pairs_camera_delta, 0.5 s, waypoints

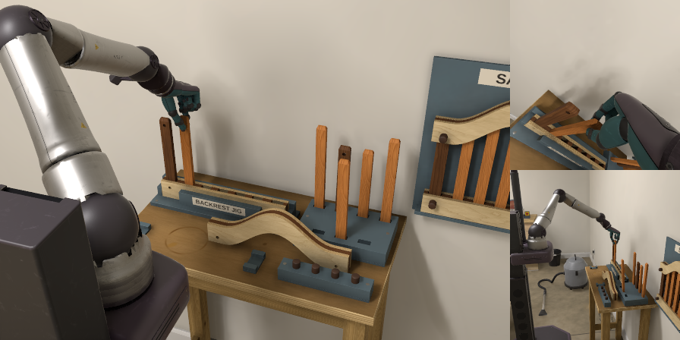R -174 -116 1516, 22 84 49, 37 -54 76, 1, tips 16 35 124, 17 57 126, 7 45 63, -10 43 56, -22 42 51. Base. Camera 1761, -2 -84 -54

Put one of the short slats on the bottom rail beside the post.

position x=+1 y=+12 z=+10 rotation rx=-0.2 ry=-0.2 rz=-0.1 grip=-1 thumb thumb_x=+1 thumb_y=+8 thumb_z=-2 index index_x=+1 index_y=-8 index_z=-2 middle middle_x=+0 middle_y=+0 middle_z=+0 ring ring_x=+0 ring_y=+0 ring_z=+0 little little_x=+1 little_y=-1 little_z=+0 | base forward=+0 left=+0 turn_left=+0.0
